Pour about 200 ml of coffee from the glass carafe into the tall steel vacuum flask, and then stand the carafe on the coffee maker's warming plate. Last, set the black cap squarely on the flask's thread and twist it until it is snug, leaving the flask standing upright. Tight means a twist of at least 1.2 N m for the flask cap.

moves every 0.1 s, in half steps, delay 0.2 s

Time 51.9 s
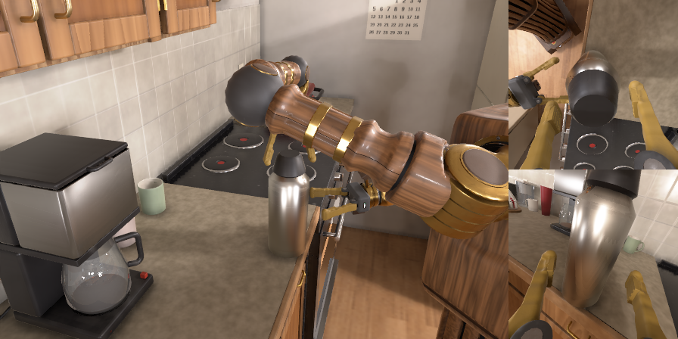C524 R541628475401508488487500599100e672610479 L522595472499600501401499486098e503533395

L502466495
hold
hold
hold
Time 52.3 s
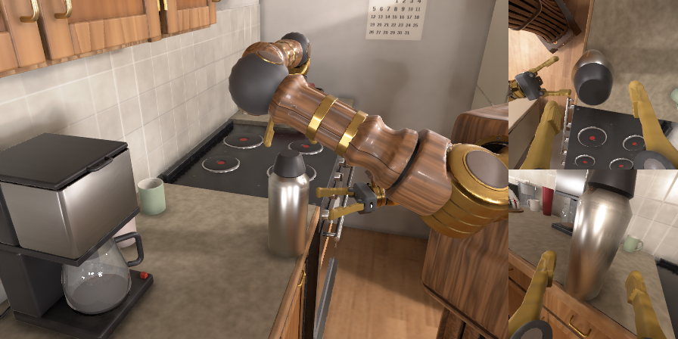C524 R544628476401508487487500599100e675610480 L522583472499600501401499486098e504529394

hold
hold
hold
hold
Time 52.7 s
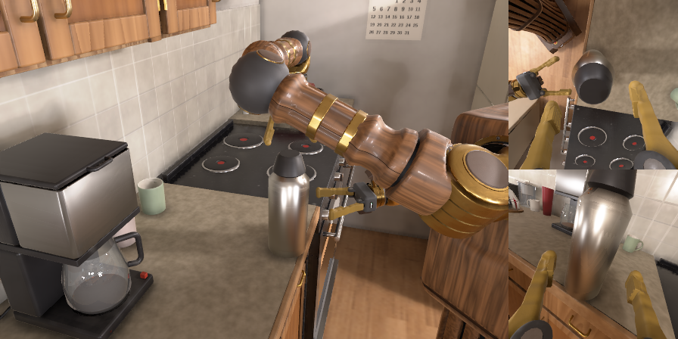C524 R544628476401508487487500599100e675610480 L522583472499600501401499486098e505529394

R501500496
hold
hold
hold
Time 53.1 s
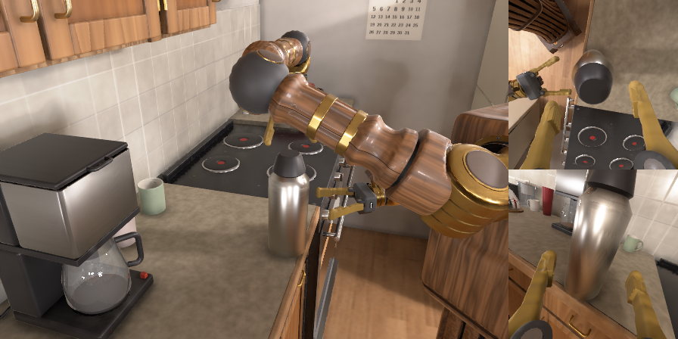C524 R544628476401508487487500599100e675610480 L522583472499600501401499486098e505529394

hold
hold
hold
hold
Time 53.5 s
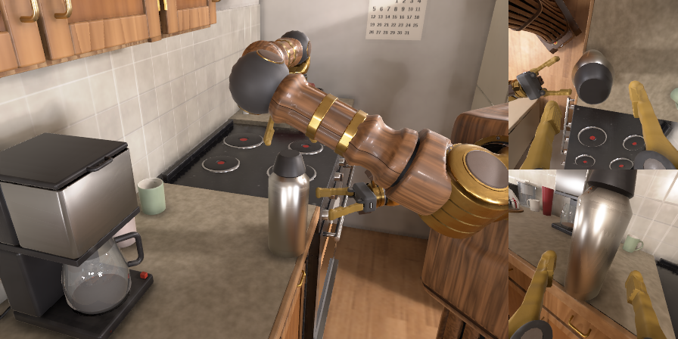C524 R544628476401508487487500599100e675610479 L522583472499600501401499486098e505529394

hold
hold
hold
hold
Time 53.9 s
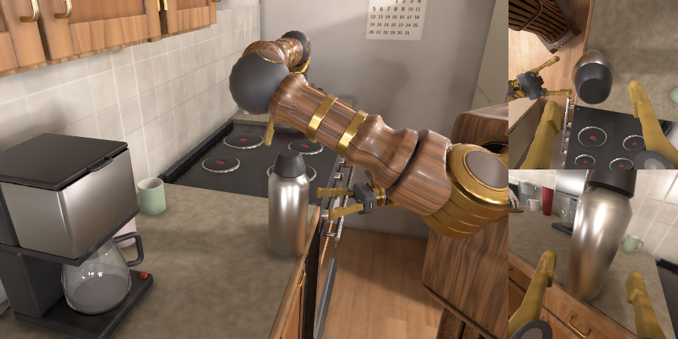C524 R544628476401508487487500599100e675610479 L522583472499600501401499486098e505529394

hold
hold
hold
hold
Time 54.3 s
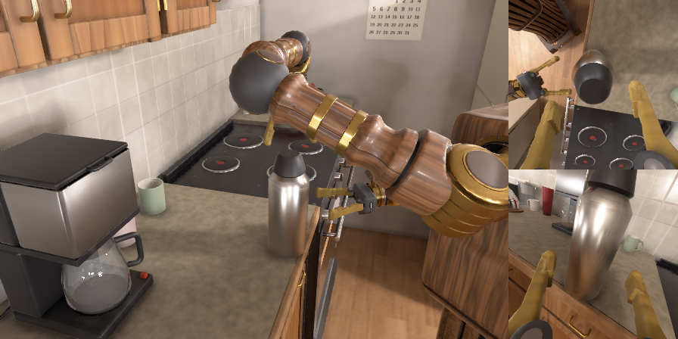C524 R544628476401508487487500599100e675610479 L522583472499600501401499486098e505529394

hold
hold
hold
hold
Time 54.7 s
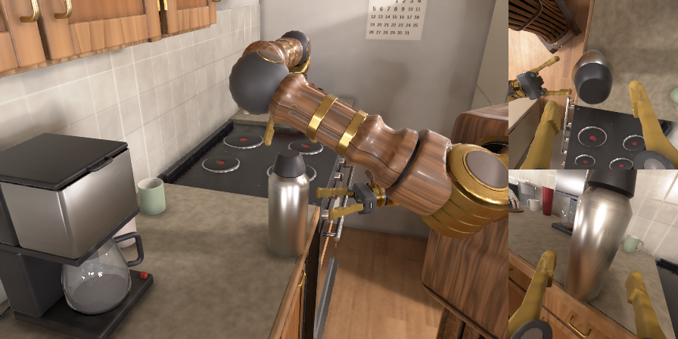C524 R544628476401508487487500599100e675610479 L522583472499600501401499486098e505529394

done
